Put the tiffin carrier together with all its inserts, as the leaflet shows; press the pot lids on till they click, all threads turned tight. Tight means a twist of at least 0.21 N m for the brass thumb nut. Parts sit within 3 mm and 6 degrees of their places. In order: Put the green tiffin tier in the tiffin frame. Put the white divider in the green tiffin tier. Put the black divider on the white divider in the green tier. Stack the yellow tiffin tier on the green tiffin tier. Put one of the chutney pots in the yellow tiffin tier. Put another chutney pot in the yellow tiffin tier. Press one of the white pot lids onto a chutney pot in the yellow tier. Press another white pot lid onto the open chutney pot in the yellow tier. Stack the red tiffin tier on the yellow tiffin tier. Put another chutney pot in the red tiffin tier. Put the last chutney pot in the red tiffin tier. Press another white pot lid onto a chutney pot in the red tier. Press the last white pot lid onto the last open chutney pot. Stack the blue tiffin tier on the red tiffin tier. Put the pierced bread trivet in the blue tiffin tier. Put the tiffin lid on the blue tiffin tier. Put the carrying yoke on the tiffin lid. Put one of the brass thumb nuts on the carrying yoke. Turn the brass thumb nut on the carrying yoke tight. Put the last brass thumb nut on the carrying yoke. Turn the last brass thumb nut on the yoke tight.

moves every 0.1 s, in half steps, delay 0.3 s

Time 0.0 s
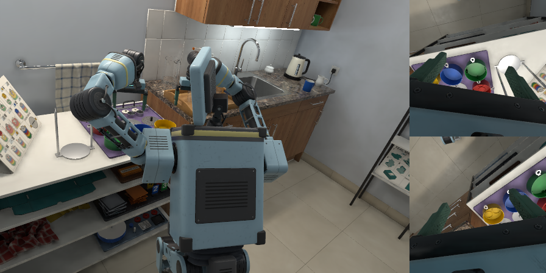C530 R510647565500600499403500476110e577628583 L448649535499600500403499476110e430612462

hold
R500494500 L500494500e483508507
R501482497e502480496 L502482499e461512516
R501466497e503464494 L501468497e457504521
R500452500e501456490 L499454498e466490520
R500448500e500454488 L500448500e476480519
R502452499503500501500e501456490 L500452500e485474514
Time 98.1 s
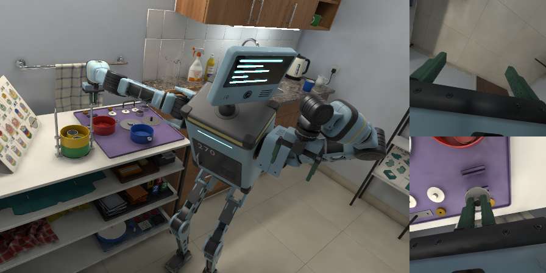C530 R378704637499600500422499437012e421639578 L594627434501600499583499444110e661601455

R503458398e518474413
R502456401e523478417
R502458401e528478421
R501458400e531478426
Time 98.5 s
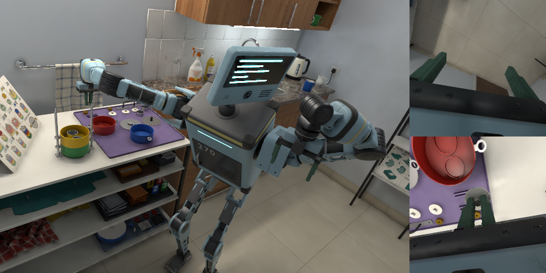C530 R378695616499600500422499437012e422631556 L594627434501600499583499444110e661601455

R501456400e534478431
R502456401e536482435
R503458403e536486439
R502460401e536486446
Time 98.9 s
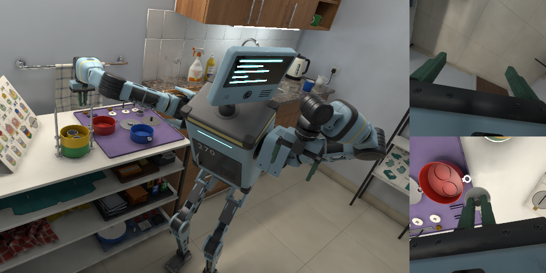C530 R378685593500600500422500437012e428626538 L594627434501600499583499444110e661601455

R501472400e538490447
R501492404
R501538432
R501582462
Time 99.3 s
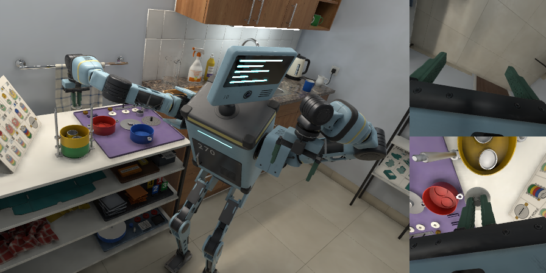C530 R378676572500600500422500437012e436623524 L594627434501600499583499444110e661601455

R498600485
R498594497e493540492
R501572502
R501550502
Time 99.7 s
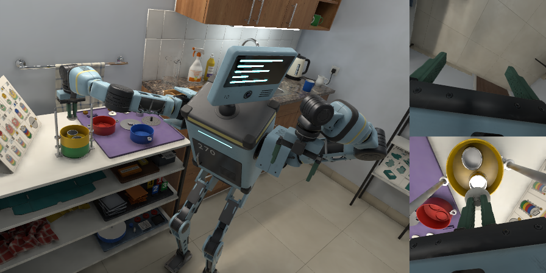C530 R378687559500600500422500437012e441628515 L594627434501600499583499444110e662601455

R500526500
hold
hold
hold
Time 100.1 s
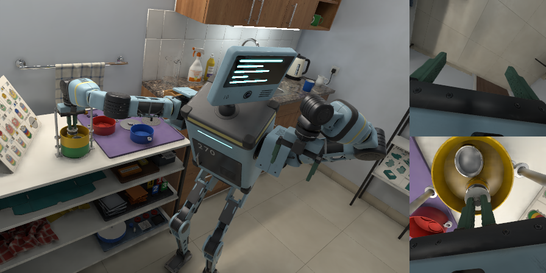C530 R378702559500600500422500437012e439636514 L594627434500600499583499444110e661601455

R500502500
R500506500
R500508500
R501510502
R501512502
R500512500
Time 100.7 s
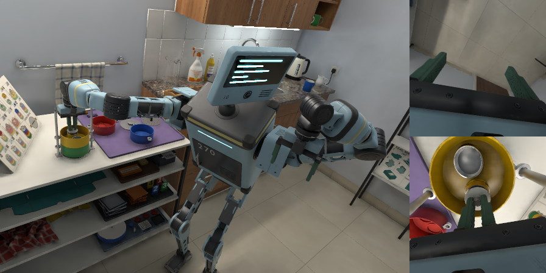C530 R378703559500600500422500437012e439637514 L594627434500600499583499444110e661601455

R499510498
R500510500
R500516500
R500520500
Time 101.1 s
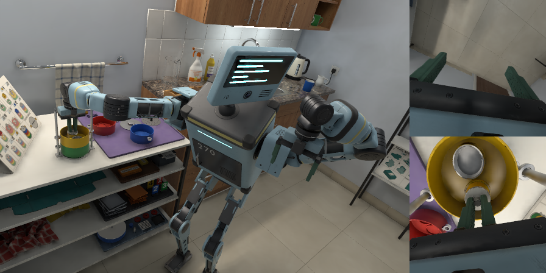C530 R378705559500600500422500437012e439638514 L594627434500600499583499444110e661601455

R500524500
R498528501
R497502499500500500500
R498502501
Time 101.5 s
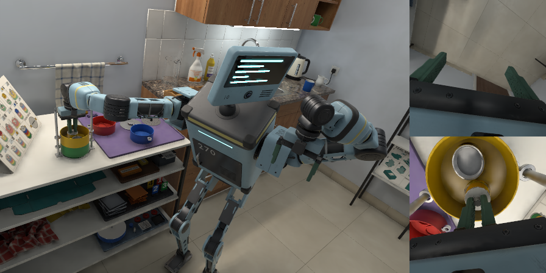C530 R378705559499600500422499437012e439638514 L594627434500600499583499444110e662601455

hold
hold
hold
hold
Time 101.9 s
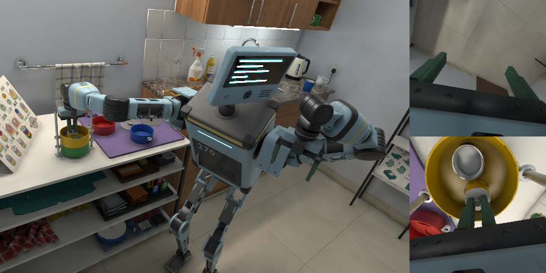C530 R378705559499600500422499437012e439639513 L594627434501600499583499444110e661601455

R500500500
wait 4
R498502501500500500510
hold
hold
R500500500
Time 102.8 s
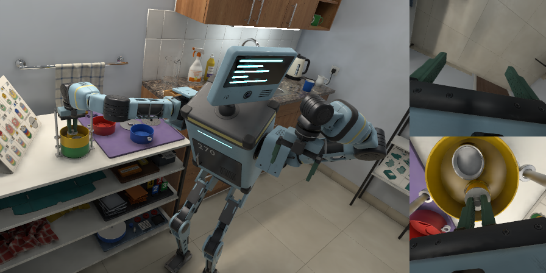C530 R378705559499600500422499437012e439639513 L594627434500600499583499444110e661601455

hold
hold
R500472500501500497500
R502440499
R500412500
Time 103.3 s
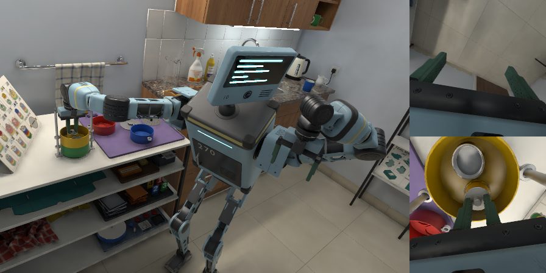C530 R378705559499600500422499437022e439639514 L594627434500600499583499444110e661601455

R502400503e510446508
R504400519e506442518
R507410540
R513448569
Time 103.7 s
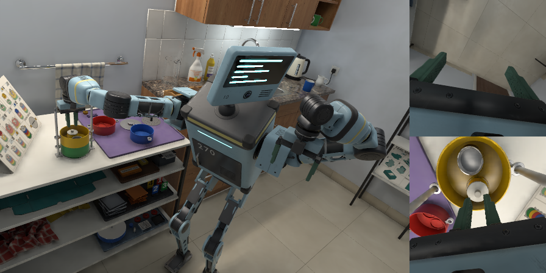C530 R378691559500600500422500437022e440630515 L594627434501600499583499444110e661601455

R519488591
R521516602e473494544
R521530602e470498548
R521536599e469502551
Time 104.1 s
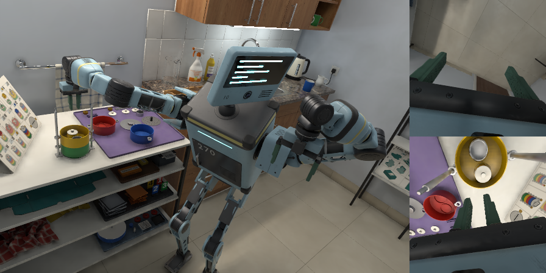C530 R380676567500600500422500437022e439623519 L594627434500600499583499444110e661601455

R522536601
R521536599
R520536600
R521536602
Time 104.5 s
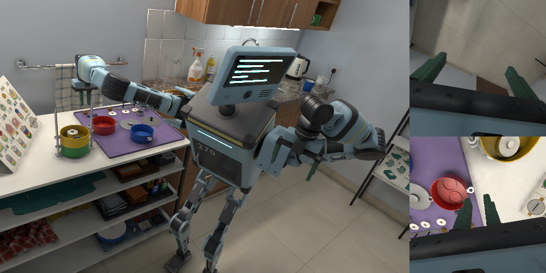C530 R385682592501600500422500437022e431623533 L594627434500600499583499444110e662601455

R522534601e477508574
R521534599501500502500e480508579
R521536599e482516583
R520536600e485520585
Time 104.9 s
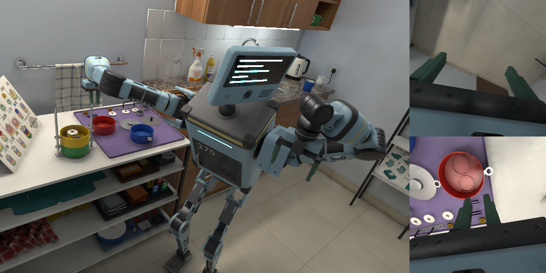C530 R390689611501600500422500437022e426626544 L594627434500600499583499444110e662601455

R520534600
R521534599
R520536597500500500505
R518536589
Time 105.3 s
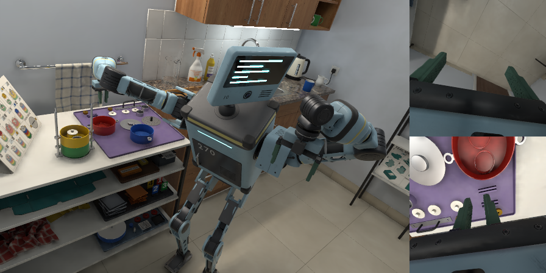C530 R395696633500600500422500437022e423629563 L594627434500600499583499444110e662601455

R517538576
R510540545
R504540514
R499524498
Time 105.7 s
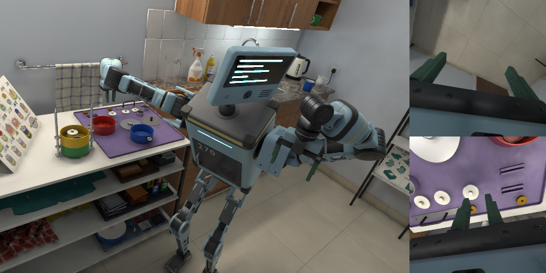C530 R399704654500600499422500437027e423636582 L594627434500600499583499444110e662601455

R499508498
hold
hold
R500524500
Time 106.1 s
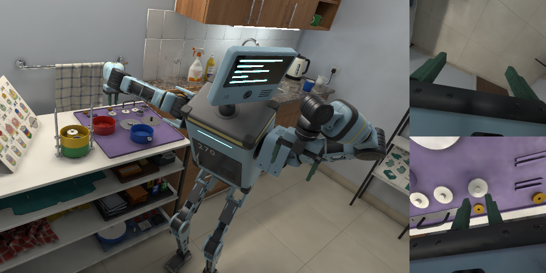C530 R401712660500600499422500437027e424640589 L594627434500600499583499444110e662601455

R500546500e503506512
R500552500
R500546500
R501538502
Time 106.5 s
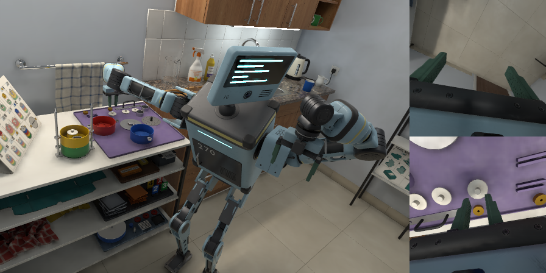C530 R401715660500600500422500437027e424640589 L594627434500600499583499444110e662601455

R500528500501502502500
R499514498
R500504500500500500500
R500500500
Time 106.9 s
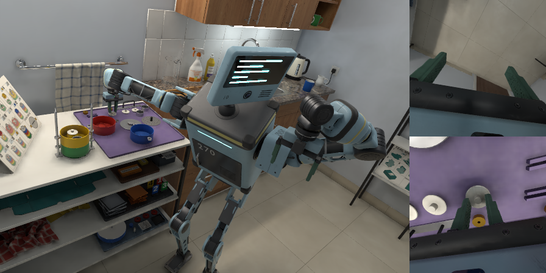C530 R401725660500600500422500437027e425643592 L594627434500600499583499444110e661601455

R500500500500500500473
R500500500
hold
hold
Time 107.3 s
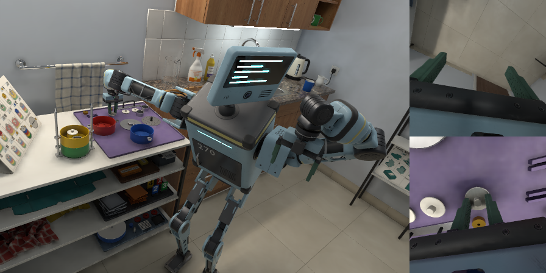C530 R401726660500600500422500437027e425643592 L594627434500600499583499444110e661601455

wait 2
R500470496
R498438489
R498420469
R496414449e493456437
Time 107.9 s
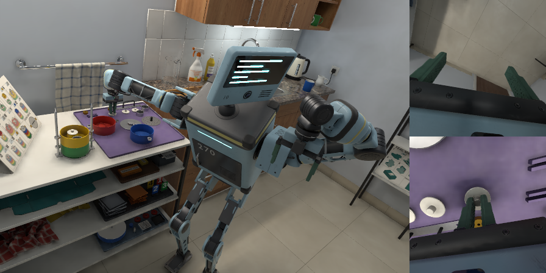C530 R401726660500600500422500437012e425643592 L594627434500600499583499444110e661601455

R492420428
R491430415
R491436410
R491438410
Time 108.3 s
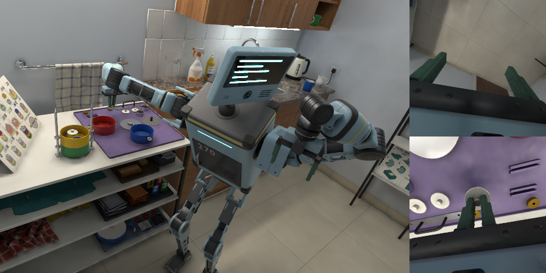C530 R400710654499600500422499437012e423636582 L594627434501600499583499444110e661601455

R492438412e516464416
R491436410e520464421
R491436410e524470423
R491438410e527478424
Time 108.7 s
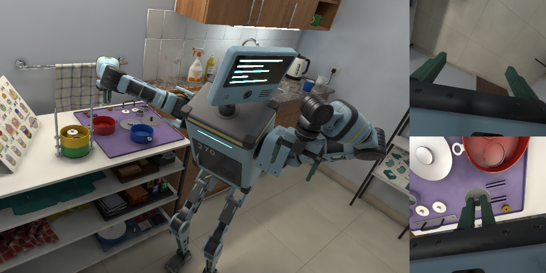C530 R398695635499600500422500437012e423628563 L594627434501600499583499444110e661601455

R491438410e530478429
R492436412e533478434
R492436412e534480440
R491438410e535482445
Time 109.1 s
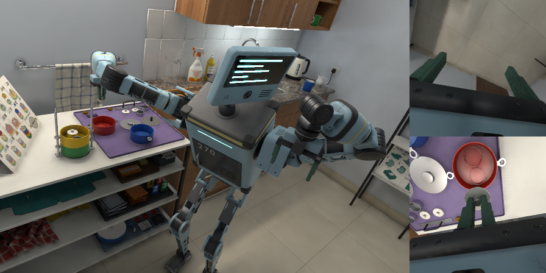C530 R395681615499600500422500437012e428621545 L594627434501600499583499444110e661601455

R490440408e537484445
R489446407e537490448
R490458401e538494450
R490468397e538498450
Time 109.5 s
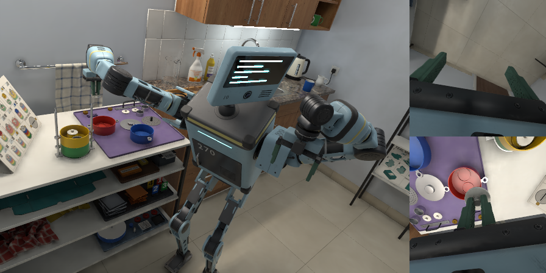C530 R393667595499600500422500437012e435617531 L594627434501600499583499444110e661601455

R488480393e536506451
R488496393e534514452
R490522397e530526452
R491548410e525536455
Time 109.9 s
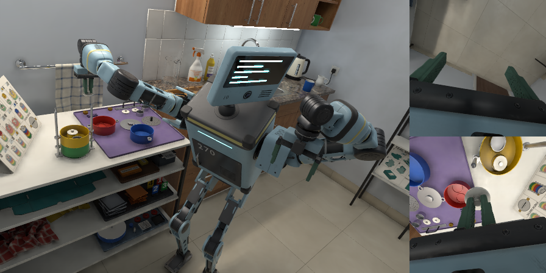C530 R391657573500600500422500437012e443616519 L594627434501600499583499444110e661601455

R492576440e515546463
R495598468e506554471
R498608489e498556480
R501608497e496552486
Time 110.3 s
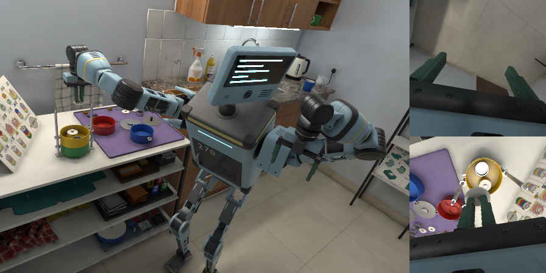C530 R388664550500600500422500437012e450624506 L594627434501600499583499444110e662601455

R500602500e496550489
R500594500e495550491 Le502500499
R500574500e497538495
R500552500
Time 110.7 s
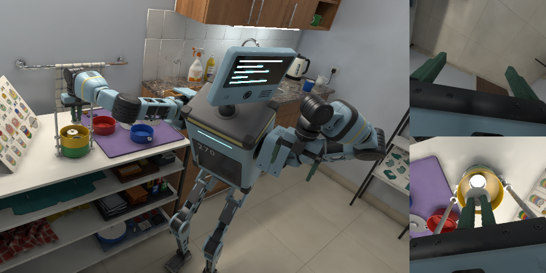C530 R387684547500600500422500437012e450633503 L594627434500600499583499444110e661602455

R500526500
R501508502
hold
R500500500
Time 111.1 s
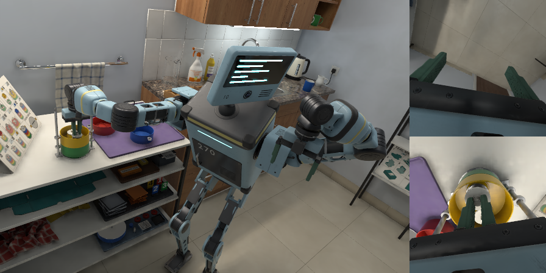C530 R387701547500600500422500437012e449642502 L594627434501600499583499444110e661601454

hold
R500504500
R501506502
R501510502
R500512500
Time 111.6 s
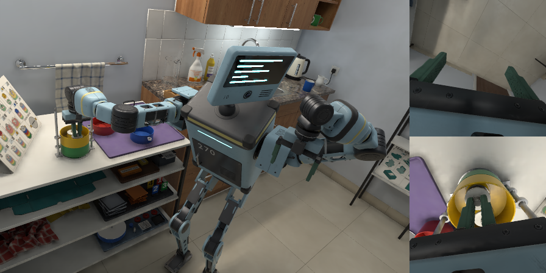C530 R388702547500600500422500437012e449642502 L594627434500600499583499444110e662601454

R500512500
R500510500
R500510500
R500514500
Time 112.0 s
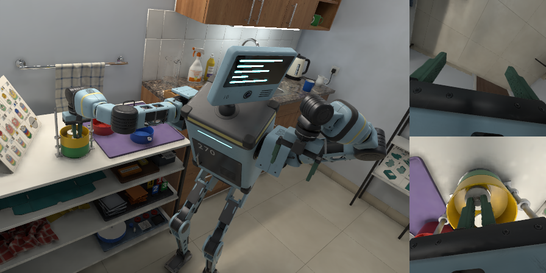C530 R388704548500600500422500437012e449643502 L594627434500600499583499444110e662601454

R500520500
R500524500
R500526500501500497500
R497502499500500500500
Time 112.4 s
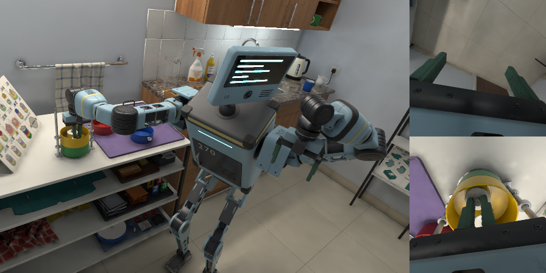C530 R388705548499600500422499437012e449644502 L594627434500600499583499444110e662601454

R498502501
hold
hold
hold
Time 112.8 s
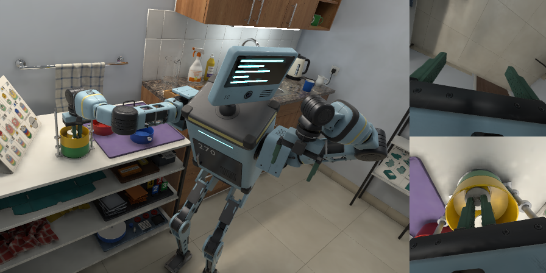C530 R388705547499600500422499437012e449644502 L594627434500600499583499444110e662601454

R500504500501500497500
R500500500500500500500
hold
hold
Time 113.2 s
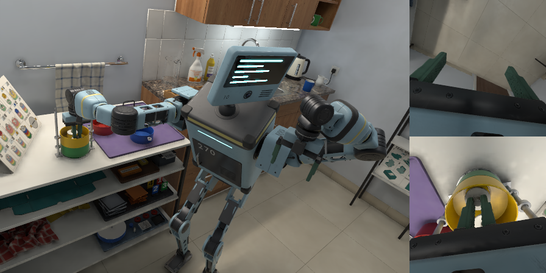C530 R387705547499600500422499437012e449644502 L594627434500600499583499444110e662601454

hold
hold
R500502500500500500510
hold
hold
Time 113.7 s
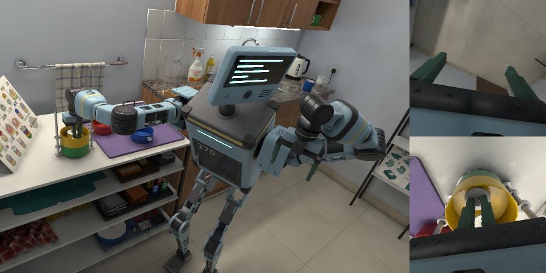C530 R387705547499600500422499437012e449644502 L594627434500600499583499444110e662601454

hold
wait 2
R500470500501500497500
R502438499
R503410501
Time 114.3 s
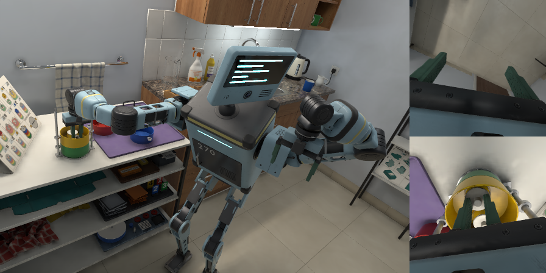C530 R387705547499600500422499437022e449644502 L594627434500600499583499444110e662601454

R503398501500502500500e504444507
R510394506500506500500e508438509
R523400512500510500500
R546428524500522500500
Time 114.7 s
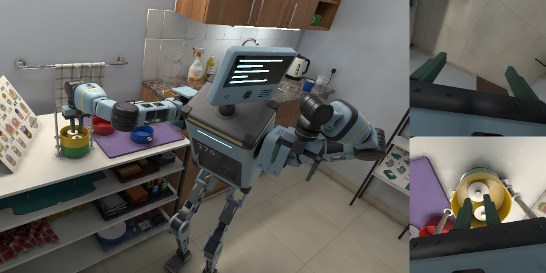C530 R388693547500600500422500437022e450639502 L594627434500600499583499444110e661601454

R568454536500532500500
R574486542501536497500
R570506547501538497500
R555522554500538500500e501506497
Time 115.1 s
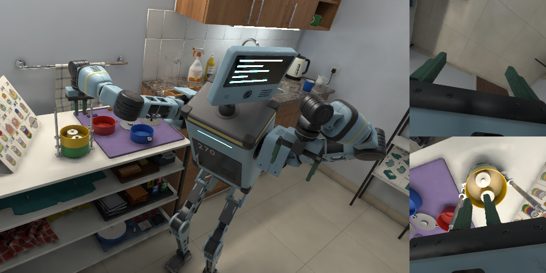C530 R393673550499600500417499445022e453628503 L594627434501600499583499444110e662601454

R541532562500538500500e485506509
R526540568501540497500
R514548571501538497500
R509554574500538500500
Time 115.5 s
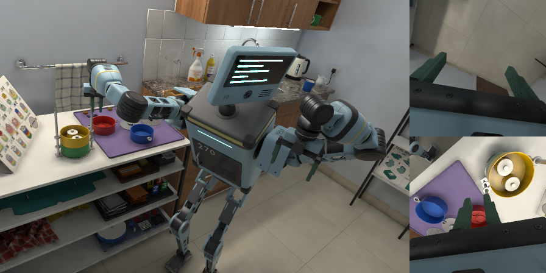C530 R408672560499600500405499470022e456628501 L594627434501600499583499444110e661601454

R506554573500538500500
R507554575500538500500
R507552575501538502500
R505554576503538501500
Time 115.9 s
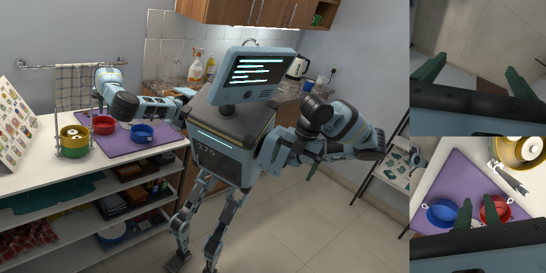C530 R412682575500600499400500499022e446632507 L594627434500600499583499444110e661601454

R503554572502538499500
R505552567500534500500e461518556
R507552559500530500500
R504550535500518500500
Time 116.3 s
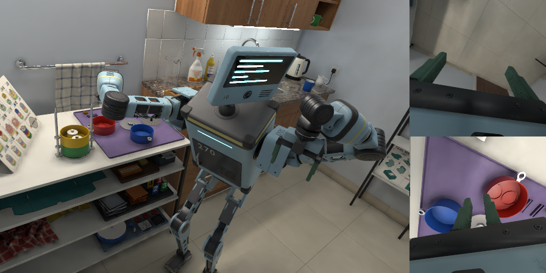C530 R414696594500600500405500531022e433640521 L594627434500600499583499444110e662602454

R501544509
R500526500
hold
hold
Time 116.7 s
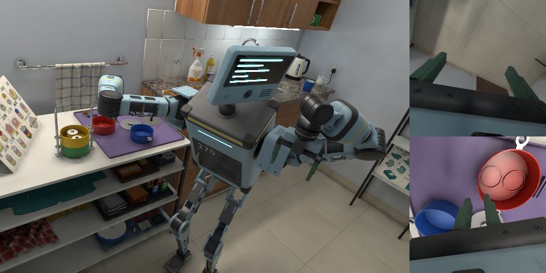C530 R415706604501600499412501548022e429643529 L594627434500600499583499444110e662601454

hold
R499520498501500502500
R497538499
R500542500
